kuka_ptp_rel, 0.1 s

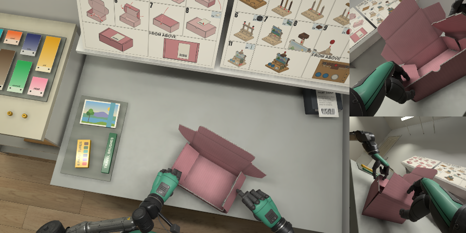R joints 18 48 -16 98 132 -50 -83, 510 -154 898, 31 70 -65, 26 59 76, 31, tips 15 15 124, 15 79 125, 6 43 74, -10 40 66, -21 39 59. L joints 21 38 -41 132 -7 -70 51, 480 89 870, 41 -5 -91, -90 12 -41, 18, tips 15 -21 124, 16 -66 126, 6 -44 73, -10 -41 65, -21 -39 59. Torso joints 226. Base. Camera 369 44 2018, 27 12 -95, 40 -92 0

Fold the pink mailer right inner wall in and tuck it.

R: PTP_REL {A1 1.93, A2 -0.33, A3 -2.30, A4 -0.58, A5 -0.82, A6 0.35, A7 0.54}
R: GRIP(30.5)
L: PTP_REL {A1 -0.09, A2 -0.01, A3 -0.06, A4 -0.21, A5 -0.07, A6 0.21, A7 0.07}
L: GRIP(16.7)
SET_torso({t1 1.0})
